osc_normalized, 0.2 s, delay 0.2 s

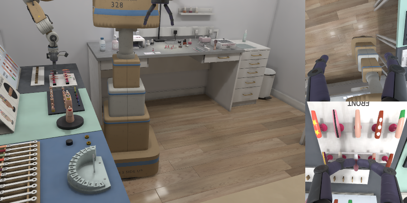R 128 -463 816, -2 -4 -100, 99 15 -3, 2, tips 0 -10 129, 0 9 130. L 386 135 1186, 0 0 -100, 0 -100 0, 126, tips 0 75 146, 0 -74 147. Base. Camera 1801 -177 1412, -88 19 -43, 18 98 5

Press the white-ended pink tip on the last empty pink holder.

[-0.001, 0.001, -0.016, 0.000, 0.000, 0.000, 1.00, 0.000, 0.000, 0.000, 0.000, 0.000, 0.000, -0.002, 0.000, 0.001, 0.000, 0.000, 0.000, -1.00, 0.000, 0.000, 0.000, 0.000, 0.000, 0.000, 0.000, 0.000, 0.000]
